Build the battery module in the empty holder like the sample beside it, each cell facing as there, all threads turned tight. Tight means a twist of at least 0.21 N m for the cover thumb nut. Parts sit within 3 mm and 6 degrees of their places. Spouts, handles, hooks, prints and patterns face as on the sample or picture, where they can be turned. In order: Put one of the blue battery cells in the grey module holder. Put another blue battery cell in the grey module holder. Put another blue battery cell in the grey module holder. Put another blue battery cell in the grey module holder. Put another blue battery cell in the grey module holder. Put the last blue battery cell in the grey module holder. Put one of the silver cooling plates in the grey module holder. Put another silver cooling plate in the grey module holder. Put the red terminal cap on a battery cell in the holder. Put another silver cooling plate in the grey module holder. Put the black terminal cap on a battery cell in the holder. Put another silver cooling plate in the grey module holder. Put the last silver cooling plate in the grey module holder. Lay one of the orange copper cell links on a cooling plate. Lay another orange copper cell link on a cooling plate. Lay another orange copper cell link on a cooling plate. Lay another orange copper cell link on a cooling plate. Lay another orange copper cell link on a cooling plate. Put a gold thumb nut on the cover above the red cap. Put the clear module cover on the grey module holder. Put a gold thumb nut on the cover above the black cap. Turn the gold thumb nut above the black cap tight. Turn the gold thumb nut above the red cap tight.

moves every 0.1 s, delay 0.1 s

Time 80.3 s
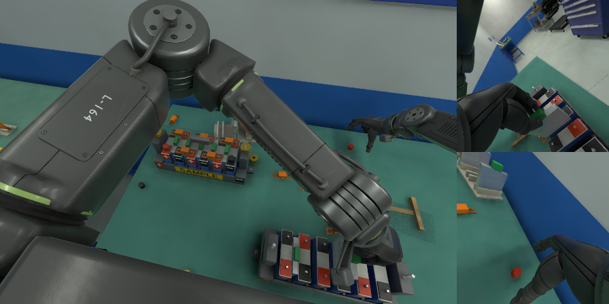C555 R613642362500600500470500595080t513489603i520590604m505590605r492534561l482532561e609564275 L560607265500600500402500521008t512472605i520452606m505451605r492465547l482465543e481539315 E512555

Rr500500498
Rl500500498 L498499499500499499500
L497501498499498499500e497511503
L497505498e497519504
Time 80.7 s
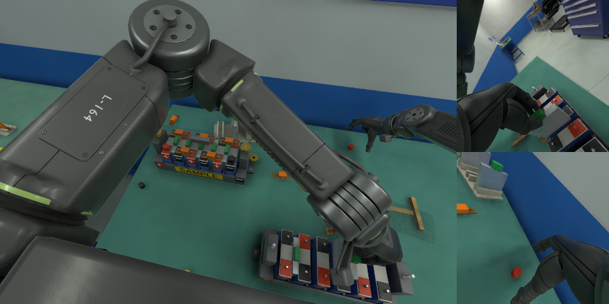C555 R613642362500600500470500595080t513489603i520590604m505590605r492534556l482532552e609564275 L560607265500600500402500520008t512472605i520452606m505451605r492465547l482465543e481540315 E512555

Rt500503501i500497501m500497500l500501498 L497511498e496525505
Rt500508501i500492501m500491500 L498520499e498536504
R498499498t500512501i500489501m500488500 L499530499e497548502
Rt500512500i500488500m500488500 L499536499e495559499
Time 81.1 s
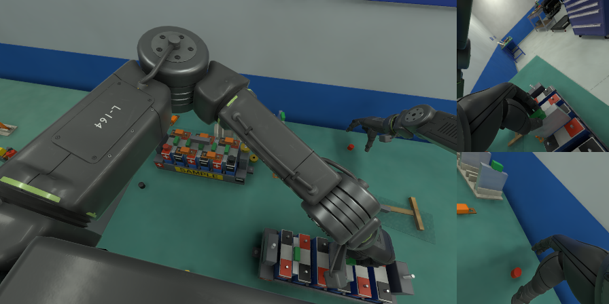C555 R613642362500600500470500595076t513495605i520583606m505584605r492534555l482533550e609564275 L559612265500600499402501519008t512472605i520452606m505451605r492465547l482465543e480548317 E512555

Rt500511500i500489500m500488500 L498539499e492562496
Rt500512500i500489500m500488500 L498533499e491554494
Rt500514500i500488500m500488500 L498526499e491544493
Rt500504500i500495500m500495500 L499518499e492532494
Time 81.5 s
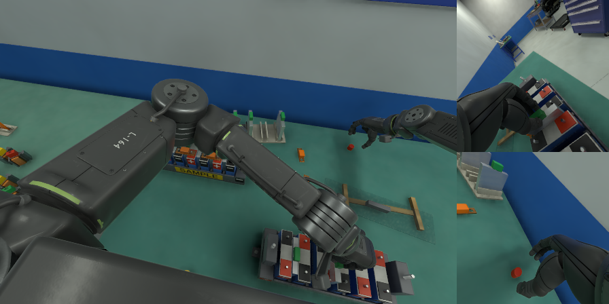C555 R613642361500600500470500595046t513510605i520569605m505569605r492534555l482533550e610564275 L559625265500600499402500519008t512472605i520452606m505451605r492465547l482465543e478568316 E512555

Rt500506500r500500499l500500499 L499513499t501489496i499506498m500504498r500499500e495523494
Rt500501500i500498500m500498500r500500501l500499500 L499508499t500496499i500502499m500501499e497516495
Rt500503500i500495500m500495500r500500501 L499504499t500501500i500499500m500499500r500501500e497511497
Ri500498500m500498500r500500501 Lt500501500i500499500m500499500r500501500e498508498
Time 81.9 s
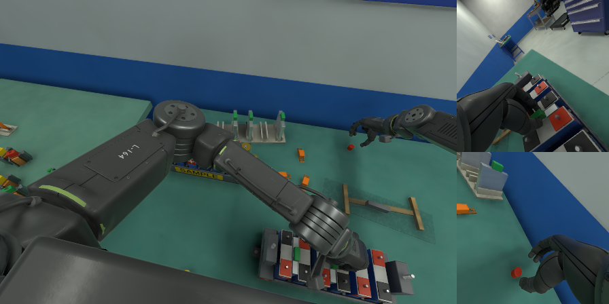C555 R613642361500600500470500595035t513516605i520564605m505564605r492534555l482533550e610564275 L559629265500600499402501519009t512472605i520451606m505450605r492464547l482465543e476578314 E512555

Rt500508498i500496499m500496499r500500498l501501499 L498499499t500502500i500498500m500498500
Rt500501500i500499500m500499500r500500499l501500500 L498493499t500502500i500498500m500498500e498502500
Rt500505499i500496499m500497499r500500499l500500499 L498486500t500505500i500493500m500495500r500500501l500500501e498501500
Rt500498501i500500501m500500501r500500501l500500501 L497475505t501504500l501502502e494503501
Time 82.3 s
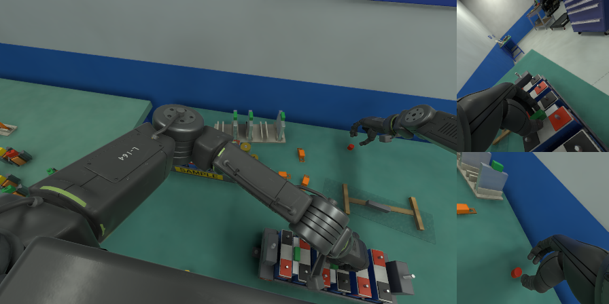C555 R613642361500600500470500595028t513520604i520560605m505560605r492534555l482533550e610564275 L559628265501600499402501519014t512475605i520449606m505448605r492465547l482465543e475580314 E512555

L493469512t501500500i500498500m500499500r500501505l500501504e489499504
Ri500501500 L487472526501499500500t501501500i500498500m500498500l500501503
L481482538501498500500
L476491549r500500502l500500501
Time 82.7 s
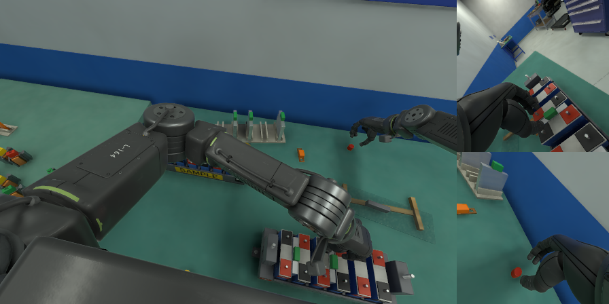C555 R613642362500600500470500595029t513518605i520560605m505560606r492534556l482533550e609564275 L557619271501600500402501518020t513477605i520444606m505445605r492466552l482467547e471580315 E512555

R498499499 L473496554500498500500l500500501
R498503499 L473498557500497500500r500500502l500500501
R498508498 L473498558500497500500r500500502l501500503
R498516498501500500500 L473498558500497500500
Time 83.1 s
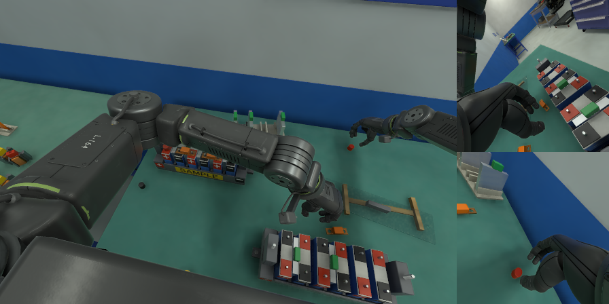C555 R613643361500600500470500595029t513518605i520560605m505560606r492534556l482533551e610565275 L548618290501600500401501515023t513478605i520443606m505443605r492466554l482467548e457576319 E512555

R498521498 L472498558500497500500
R497520498 L472498557
R497515499t500504500i500498501m500496500 L473498557501497500500
R498508499t500506500i500496501m500494500 L473498557
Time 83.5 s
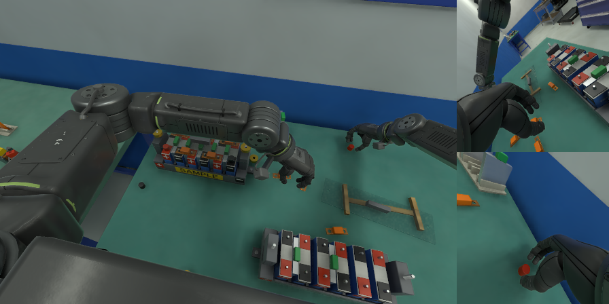C555 R612650361499600500469500595029t513518605i520560605m505560606r492534556l482533551e607570276 L539617310501600499401501512023t513478605i520443606m505443605r492466555l482467550e443572320 E512555

R499504499t500506500i500495500m500494500 L472498557501497501500
Rt500505500i500493500m500494500 L472498558
Rt500505500i500493500m500494500 L472498557500497500500e488495499
Rt500505500i500494500m500494500 L473499557500497500500e492496499
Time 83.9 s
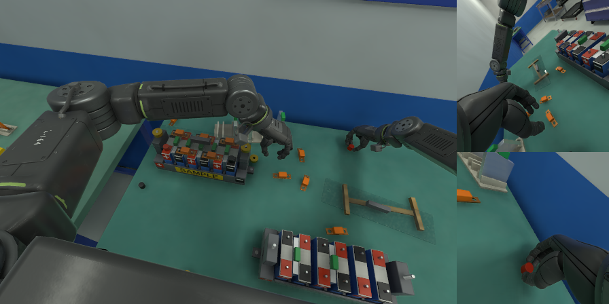C555 R612652361500600500469500595015t513525605i520554606m505553606r492534556l482533551e606572276 L530617331500600500400500510023t513478605i520443606m505443605r492466555l482467550e435570319 E512555

Rt500500499i500494499 L473500557
Rt500506498i499496498m500497498r500500499l500500499 L473503557501497500500
R499498498t501512496i499495498m500496497r500500498l500500498 L473506557
R499492498t502517495i499495498m500495497r500500497l501500498 L473509556501497500500
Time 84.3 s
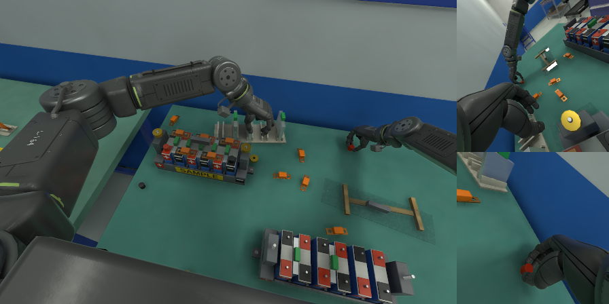C555 R612652361500600500470500595012t513525605i520550605m505549606r492534555l482533550e606573276 L520617351501600499400501506023t513478605i520443606m505443605r492466555l482467550e432570319 E512555

R498484498i499494498l501500498 L473509556
R494471496500496499500i499493498r500500498l501500498 L475509553501497501500
R489463492500492500500t501513496r500500498 L478508547
R480466487500486500500i498492497r500500498l500500498 L483506535501498501500
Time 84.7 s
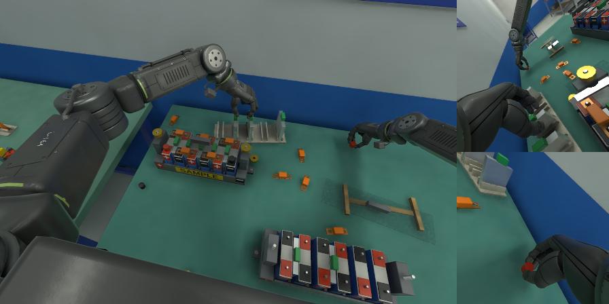C555 R612646361500600501467500595010t513527604i521551606m505550605r492534552l483533547e609569274 L511621371501600499400501503023t513478605i520443606m505443605r492466555l482467550e437571319 E512555

R474477482500482500500 L489503523
R469486480500478500500r500500498l500500498 L494501511
R467489479500477500500e506493494
R467490479500476500500r500500498l500501498e505495494
